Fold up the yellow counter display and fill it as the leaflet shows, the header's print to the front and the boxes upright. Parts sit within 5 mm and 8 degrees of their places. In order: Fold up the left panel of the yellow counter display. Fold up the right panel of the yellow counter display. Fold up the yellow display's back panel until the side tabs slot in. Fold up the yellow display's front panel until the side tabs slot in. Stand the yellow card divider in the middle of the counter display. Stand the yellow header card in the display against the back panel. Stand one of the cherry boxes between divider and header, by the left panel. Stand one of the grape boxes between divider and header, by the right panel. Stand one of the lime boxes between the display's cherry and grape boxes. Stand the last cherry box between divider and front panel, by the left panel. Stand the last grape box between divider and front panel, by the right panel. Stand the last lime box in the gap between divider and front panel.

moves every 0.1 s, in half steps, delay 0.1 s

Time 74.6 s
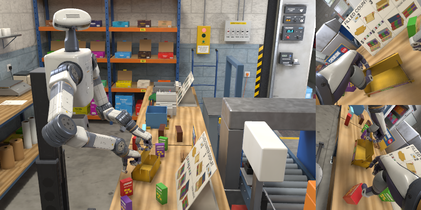C517 R464691607506599509556490582039t515509615i515584616m506544574r490540566l479539560e407607523 L482688651512599498402512517000t518464606i519450608m507455563r490457556l478458550e414655730

hold
hold
L501506501499502501500
L501514501
L501518501499500501500
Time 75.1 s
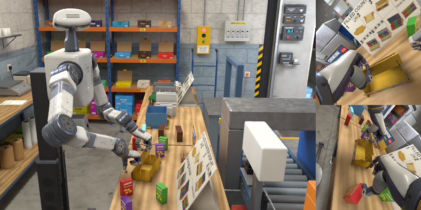C517 R464691607506599509556490582039t515509615i515584616m506544574r490540566l479539560e407607523 L482690651511599498402511518000t518464606i519450608m507455563r490457556l478458550e414655730

L500520500
L500524500
L500528500
L500530500
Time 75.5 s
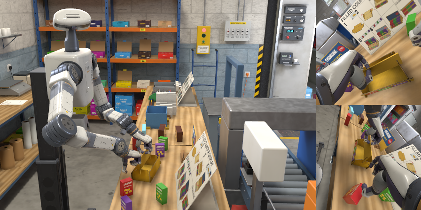C517 R464691607506599509556490582039t515509615i515584616m506544574r490540566l479539560e407607523 L482694651510599497402511518000t518464606i519450608m507455563r490457556l478458550e413655730

L500530500
L500526500
L499522499
hold
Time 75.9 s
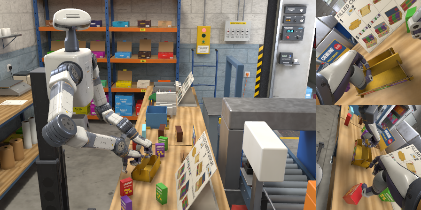C517 R464691607506599509556490582039t515509615i515584616m506544574r490540566l479539560e407607523 L482700651510599497402511518000t518464606i519450608m507455563r490457556l478458550e412655730

L500504500
hold
hold
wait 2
L500514500
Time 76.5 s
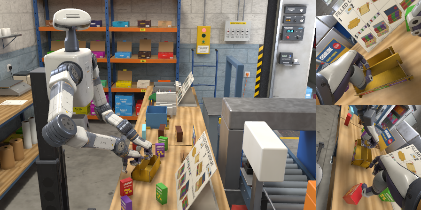C517 R464691607506599509556490582039t515509615i515584616m506544574r490540566l479539560e407607523 L482701651510599497402511518000t518464606i519450608m507455563r490457556l478458550e412655730

L500528500
L499532501e500500500
L499526501e500498500
L500518500e499500499
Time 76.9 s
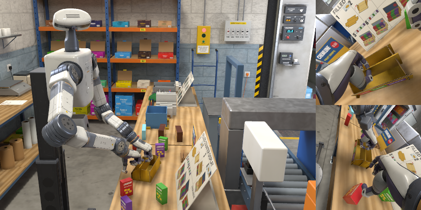C517 R464691607506599509556490582039t515509615i515584616m506544574r490540566l479539560e407607523 L482707651510599497402511518000t518464606i519450608m507455563r490457556l478458550e411655730

L500510500t502479486i505519482e500500497
L500504500
hold
hold
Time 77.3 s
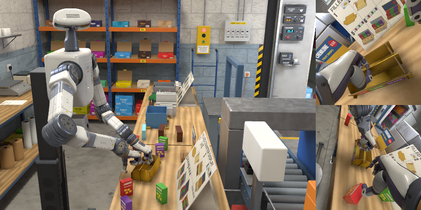C517 R464691607506599509556490582039t515509615i515584616m506544574r490540566l479539560e407607523 L482708651511599497402511518000t518464606i519450608m507455563r490457556l478458550e411655729

Lt501489494i503511492
Lt501500500i500501500
Lt500502500i500498501
Lt500504500i499496501
Lt499509500i498485500m500500502r500501502l500501501
Lt499513500i498482499m500501507r500503503l501502505
Lt500506500i499487499m500501505r500502506l500502504
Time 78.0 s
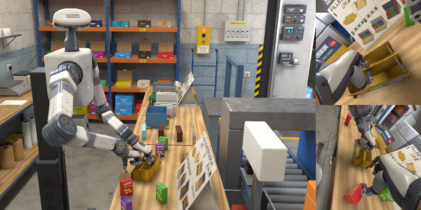C517 R464691607506599509556490582039t515509615i515584616m506544574r490540566l479539560e407607523 L482709651510599497402511518011t517473606i518438608m507455565r490458557l478459552e411655729

Lt501500500i499495500m500500506r500501504l501502506
Lm500500505
Lt500498500i500501500m500500505r500500502l501500504
L500498500r500500502l500500502
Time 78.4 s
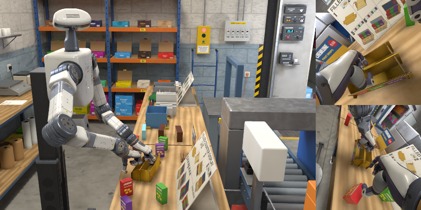C517 R464691607506599509556490582039t515509615i515584616m506544574r490540566l479539560e407607523 L482709651510599497402511518014t518473606i517433608m507456573r490459562l479461558e411655729

Lr500500502l500500502
L503482503r500500502
L509456506r500500502
L529440517500498500500m500500501r500500502
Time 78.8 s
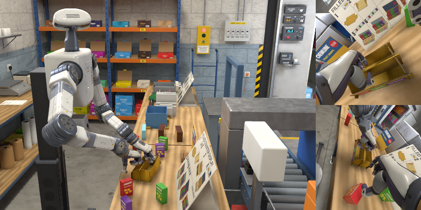C517 R464691607506599509556490582039t515509615i515584616m506544574r490540566l479539560e407607523 L483704652511599497402511517013t517473606i517433608m507456574r490459564l478461560e412655730

L556446535500494500500
L576454548500492500500e547482523
L584456554500492500500
L584456554501492501500
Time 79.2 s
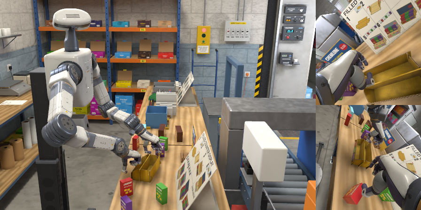C517 R464691607506599509556490582039t515509615i515584616m506544574r490540566l479539560e407607523 L497693661511599498401511513013t517473606i517433608m507456574r490459566l478461560e421652734

L584458554501494501500
L583456553500494500500
L583456553500492500500
L583456553500492500500e551470513
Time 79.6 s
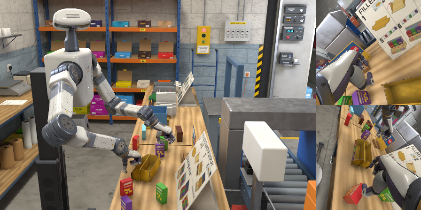C517 R464691607506599509556490582039t515509615i515584616m506544574r490540566l479539560e407607523 L515684673510599499401510507013t517473606i517433608m507456574r490459566l478461560e431646737

L583458553500492500500
L583458555501492501500
L581458554501492501500
L581456551500494500500
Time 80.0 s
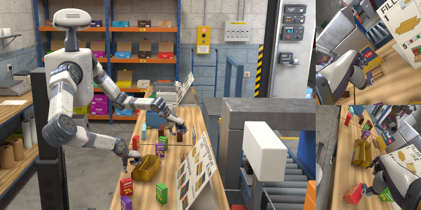C517 R464691607506599509556490582039t515509615i515584616m506544574r490540566l479539560e407607523 L533675684509600500400509502013t517473606i517433608m507456574r490459566l478461560e441639739

L581456551500494500500
L576464548500494500500
L570476543500494500500
L557496530501494499500
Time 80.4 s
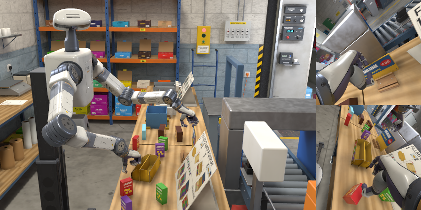C517 R464691607506599509556490582039t515509615i515584616m506544574r490540566l479539560e407607523 L549667695508600500400508497013t517473606i517433608m507456574r490459566l478461560e451632738

L538518515
L520526505
L507516501
L501506499500500500500
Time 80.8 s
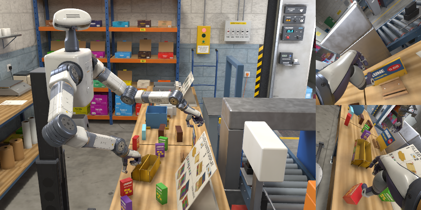C517 R464691607506599509556490582039t515509615i515584616m506544574r490540566l479539560e407607523 L555671697509600501400509496013t517473606i517433608m507456574r490459566l478461560e453631736

hold
hold
hold
L500510500t500495500i500505500
L500520500
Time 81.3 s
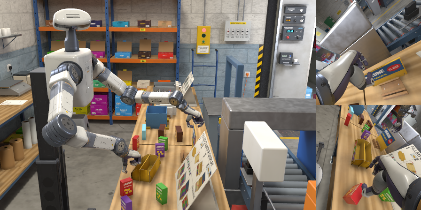C517 R464691607506599509556490582039t515509615i515584616m506544574r490540566l479539560e407607523 L555671697509600501400509496013t517473606i517433608m507456574r490459566l478461560e453631735

L499526501
L499522501t500498500i500505500e499500501
L500520500t500499500i500505500
L501516501t500502500i501505500
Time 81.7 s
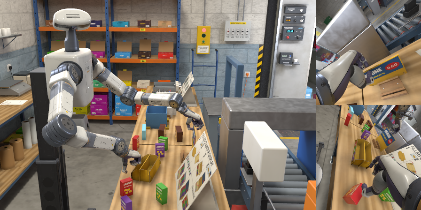C517 R464691607506599509556490582039t515509615i515584616m506544574r490540566l479539560e407607523 L555676697509600501400509496005t517468607i518439608m507456574r490459566l478461560e453631735

L499510499t500504500i501505500
L500504500i501505500
Li500505500
L500500500t500499500i500500499
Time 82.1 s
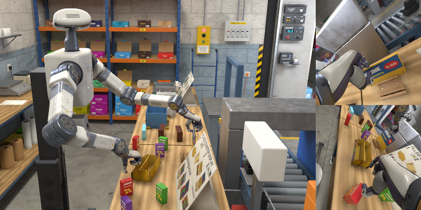C517 R464691607506599509556490582039t515509615i515584616m506544574r490540566l479539560e407607523 L555678697509600501400509496005t517471607i519446608m507456574r490459566l478461560e453632734

Lt501492498i501504497m500500498r500500499l500500499
Lt500496500i500502500m499500500r500500501l501500500
Lt500495500
Lt500496501m500500501
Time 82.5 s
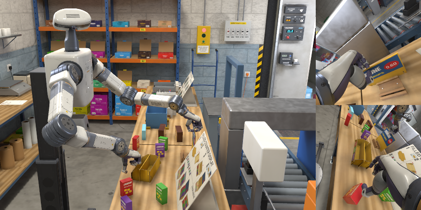C517 R464691607506599509556490582039t515509615i515584616m506544574r490540566l479539560e407607523 L555678697509600501400509496000t518466606i519449607m506456574r490460566l479461559e453632734

hold
Lt500499500
Lt501493496i502508495m500500499r500500498l500500499
Lt502485490i504515489m500500497r500500497l500500497
Lt503480486i505519485
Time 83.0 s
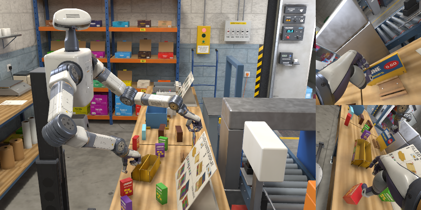C517 R464691607506599509556490582039t515509615i515584616m506544574r490540566l479539560e407607523 L555678697509600501400509496000t518463606i519449608m506456573r490459565l479461559e453632734

Lm500500497r500500497l501500497
Lt503479485i505520484m500500497r500500497l501499497
Lm500500497
Lm500500497r500500497l500500498
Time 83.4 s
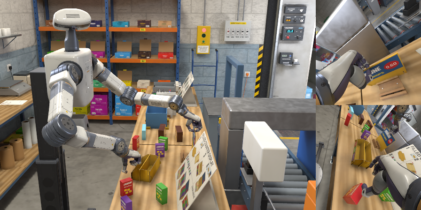C517 R464691607506599509556490582039t515509615i515584616m506544574r490540566l479539560e407607523 L555678697509600501400509496000t518463607i519449608m507456569r490460561l479460555e453632734

L500496500m500500497r500500497l500500498
L500472500
L496448496m500500497r500499497l500499498
L467446474500504500500
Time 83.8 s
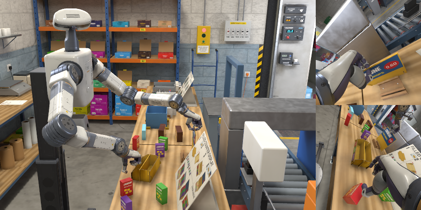C517 R464691607506599509556490582039t515509615i515584616m506544574r490540566l479539560e407607523 L555672697509600501400509496000t518463607i519449608m507456566r491460558l479460553e453631736

L434460450500508500500
L419472437500508500500m500499498r499499499l500499499
L414478433500508500500
L413482432500508500500e473522502
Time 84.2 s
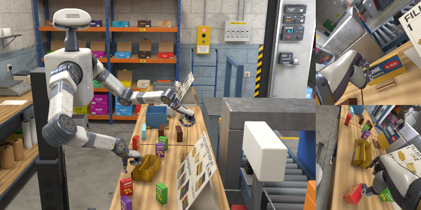C517 R464691607506599509556490582039t515509615i515584616m506544574r490540566l479539560e407607523 L539665684510600500400510502000t518463607i519449608m507455563r490458557l478459551e447636737

L413484432500510500500r500498499
L414484433500510500500
L414482433500508500500
L414482433500508500500
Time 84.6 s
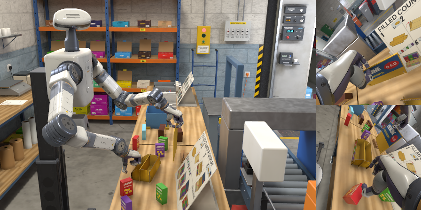C517 R464691607506599509556490582039t515509615i515584616m506544574r490540566l479539560e407607523 L520661670511599499401511508000t518463607i519449608m507455563r490457556l478459551e442640735

L416482432500510500500
L417482433500510500500e488516472
L420484436500508500500e491514469
L430486446500506500500e493512470
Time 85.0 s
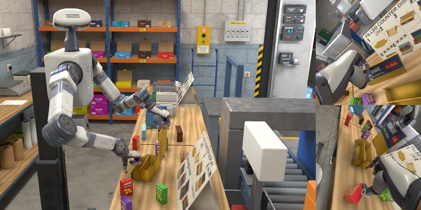C517 R464691607506599509556490582039t515509615i515584616m506544574r490540566l479539560e407607523 L502657656511599499402512514000t518463607i519449608m507455563r490457556l478459551e439644729

L441490454500506500500
L460506469
L479520482499502501500
L493518493499502501500
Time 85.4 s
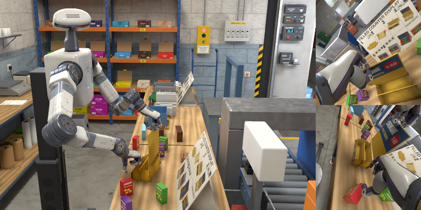C517 R464691607506599509556490582039t515509615i515584616m506544574r490540566l479539560e407607523 L493658648512599498402512517000t518463607i519449608m507455563r490457556l478459551e436646725

L499508499
L500504500
hold
hold
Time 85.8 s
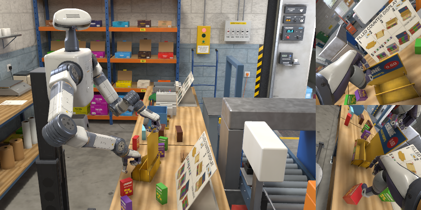C517 R464691607506599509556490582039t515509615i515584616m506544574r490540566l479539560e407607523 L493659648511599498402511518000t518463607i519449608m507455563r490457556l478459551e436647725

hold
L499502501
L500506503
L499508501
L499508501501498501500
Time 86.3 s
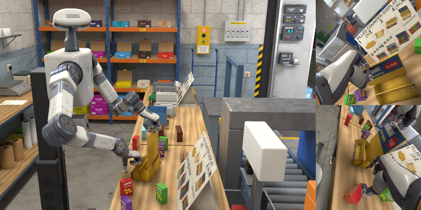C517 R464691607506599509556490582039t515509615i515584616m506544574r490540566l479539560e407607523 L492660648511599498402511518000t518463607i519449608m507455563r490457556l478459551e435647726

hold
hold
hold
hold
L501504501
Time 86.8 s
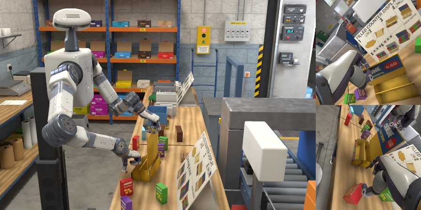C517 R464691607506599509556490582039t515509615i515584616m506544574r490540566l479539560e407607523 L492661648511599498402511517000t518463607i519449608m507455563r490457556l478459551e435647726

L500510500
L500516500
L500524500
L500530500
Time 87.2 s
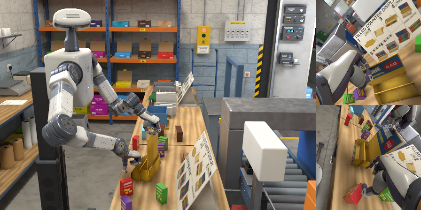C517 R464691607506599509556490582039t515509615i515584616m506544574r490540566l479539560e407607523 L492664648511599499402511517000t518463607i519449608m507455563r490457556l478459551e434648726

L500532500
L500530500
L500526500
L500520500
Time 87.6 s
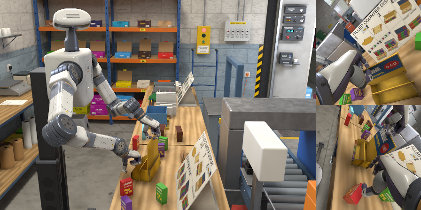C517 R464691607506599509556490582039t515509615i515584616m506544574r490540566l479539560e407607523 L492671648511599498402511517000t518463607i519449608m507455563r490457556l478459551e431649727

L500512500
hold
hold
hold
L497514500
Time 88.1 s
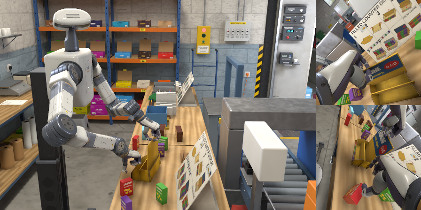C517 R464691607506599509556490582039t515509615i515584616m506544574r490540566l479539560e407607523 L493672648511599498402511517000t518463607i519449608m507455563r490457556l478459551e431649727

L497528500
L500532500e494502506
L501526501e497500506
L501518501e497500503
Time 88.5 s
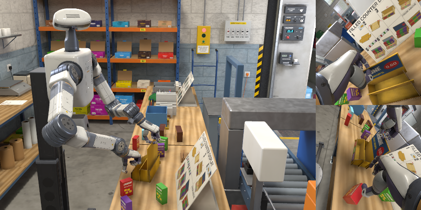C517 R464691607506599509556490582039t515509615i515584616m506544574r490540566l479539560e407607523 L492678648511599498402511517000t518463607i519449608m507455563r490457556l478459551e429650728

L500512500
hold
hold
Lt503481489i504518487
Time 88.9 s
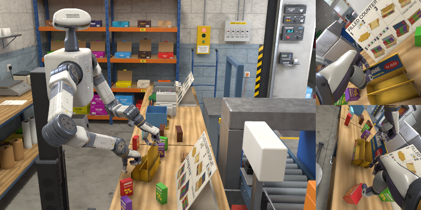C517 R464691607506599509556490582039t515509615i515584616m506544574r490540566l479539560e407607523 L492679648511599498402511517000t518463607i519449608m507455563r490457556l478459551e429650728

Lt502491501i500505505m500500501r500501500
Lt499512516i496478518m500502503r500501502l500500501
Lt496537518i495455517m500502508r500502506
Lt497549512i497456509m500502507l500501504
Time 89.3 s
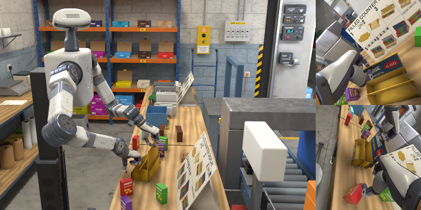C517 R464691607506599509556490582039t515509615i515584616m506544574r490540566l479539560e407607523 L492680648511599498402511517016t517474621i515429626m507457566r490458558l478459552e429650728

Lt500535503i500469499m499500507r500502507l501502507
Lt501518498i501484497m499499505r500501505l500501504
Lt500507498r500501503
Lr500500502l500500502
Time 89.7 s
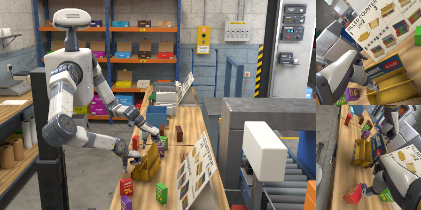C517 R464691607506599509556490582039t515509615i515584616m506544574r490540566l479539560e407607523 L492680648511599498402511517069t516510624i515397625m506457574r490460565l478460557e429650728

Ll500500502
Rt500499501i499502502
Rt501494506i499509507 Ll501500501
Rt502487508i500516508 Ll501501501
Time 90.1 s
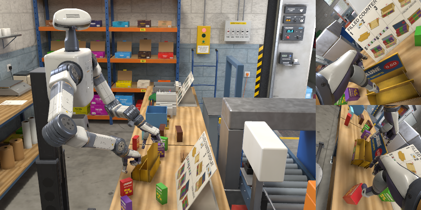C517 R464691607506599509556490582043t515507617i514587619m506544574r490540566l479539560e407607523 L492680648511599498402511517070t515512623i515397625m506456575r490460566l478460559e429650728

Rt499482507i501515506
Rt498486502i501511501
Rt499492500i500506500
Rt500497499
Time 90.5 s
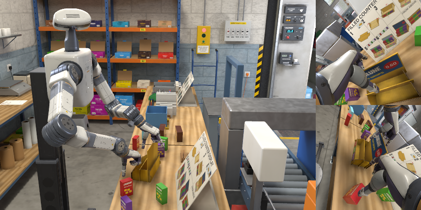C517 R464691607506599509556490582069t515490623i515604624m506544574r490540566l479539560e407607523 L492680648511599498402511517070t515512623i515397624m506456575r490460566l479461560e429650728

hold
hold
hold
hold
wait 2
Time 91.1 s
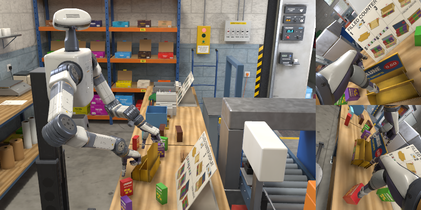C517 R464691607506599509556490582072t515488623i515606623m506544574r490540566l479539560e407607523 L492680648511599498402511517070t515512623i515396624m506456575r490460566l479461560e429650728

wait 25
L500470500t500490502i500509501
L499442501501500499500i500512501
L493440516504508496500t500491501
L486458534507518493500t500495500
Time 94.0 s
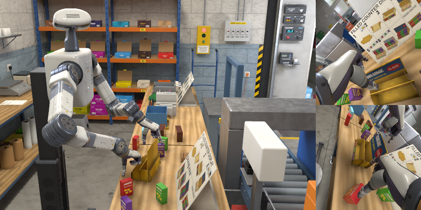C517 R464691607506599509556490582072t515488623i515606623m506544574r490540566l479539560e407607523 L492671650512599499403512519055t515503625i515409626m506456575r490460566l479461560e431649729

L477478558510528487500t500496500e495478585
L468492575514538483500i500502500
L464500588517544480500t500491501i500508501m500500498r500500498l500500498
L462502594518546479500t500499500i500499500m501500500r499500500l500499500
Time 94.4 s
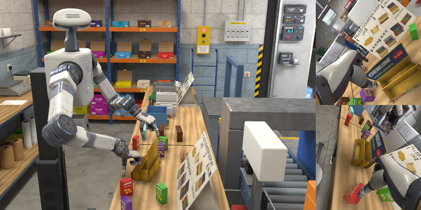C517 R464691607506599509556490582072t515488623i515606623m506544574r490540566l479539560e407607523 L486667665525597505413520545049t515498625i515411626m506456574r490460566l479461559e427642752

L460502595518548479500l500500501
L462504594517548480500m500500501r500500501l500500501
L462510594518548481500
L463516592520548480500
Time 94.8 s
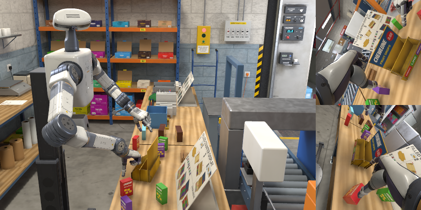C517 R464691607506599509556489582072t515488623i515606623m506544574r490540566l479539560e407607523 L478668685542591505439524575051t515498625i515408626m506456574r490460566l479461560e416623779

L464526594518548479500
L466534590517546480500
L466538587517546480500
L469538584517546480500
